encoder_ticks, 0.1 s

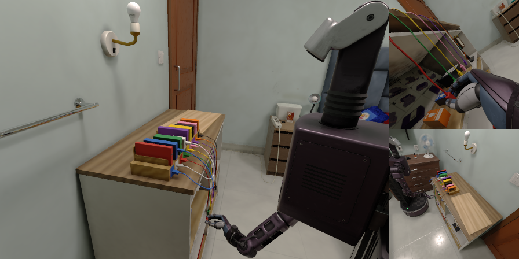R joints 4 17 -61 60 -87 -67 -142, 426 -114 513, 91 39 -13, 40 -92 1, 8, tips 12 28 104, 20 48 106, 5 50 105, -8 34 52, -17 33 47. Torso joints 508. Base. Camera 27 493 1214, 59 -73 -34, -77 -64 3
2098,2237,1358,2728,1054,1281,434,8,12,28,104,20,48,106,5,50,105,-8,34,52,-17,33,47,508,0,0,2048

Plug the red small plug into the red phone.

2058,2286,1370,2835,1082,1297,450,0,14,46,98,18,38,102,5,42,102,-8,34,50,-17,33,46,508,0,0,2048
